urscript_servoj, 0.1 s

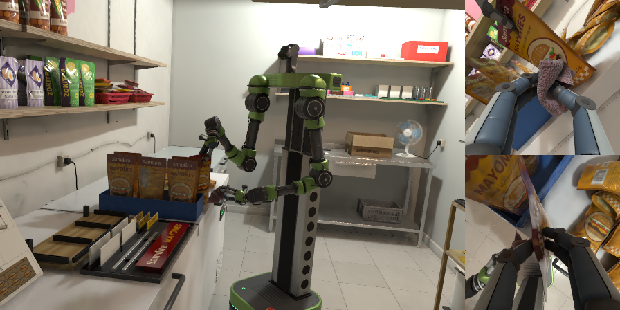R joints 5 2 139 46 -112 105, 469 -176 1088, 42 0 -91, 1 -100 0, 0, tips 0 -5 147, 12 8 148, -12 7 147. L joints -20 -21 102 67 -54 -46, 412 -61 939, 63 -77 15, -36 -45 -82, 1, tips 0 12 145, 12 -6 147, -12 -5 147. Torso joints 680. Base. Camera 1457 1576 1477, -55 -82 -17, -83 55 6
servoj([0.0883, 0.0317, 2.4306, 0.8102, -1.9604, 1.8274]) # right
rq_move(255) # right
set_thumb([0.000, -0.005, 0.147]) # right
set_index([0.012, 0.008, 0.148]) # right
set_middle([-0.012, 0.007, 0.147]) # right
servoj([-0.3475, -0.3716, 1.7728, 1.1672, -0.9349, -0.8099]) # left
rq_move(253) # left
set_thumb([0.000, 0.012, 0.145]) # left
set_index([0.012, -0.006, 0.147]) # left
set_middle([-0.012, -0.005, 0.147]) # left
set_torso([0.680])
set_base([0.000, 0.000, 0.0000])

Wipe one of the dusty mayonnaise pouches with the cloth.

servoj([0.0448, 0.0421, 2.4801, 0.7189, -1.9285, 1.9502]) # right
set_thumb([0.000, 0.016, 0.135]) # right
set_index([0.012, -0.009, 0.140]) # right
set_middle([-0.012, -0.008, 0.140]) # right
servoj([-0.5729, -0.4639, 1.9249, 0.7279, -0.6832, -0.4849]) # left
rq_move(255) # left
set_thumb([0.000, -0.010, 0.134]) # left
set_index([0.012, 0.013, 0.137]) # left
set_middle([-0.012, 0.013, 0.138]) # left
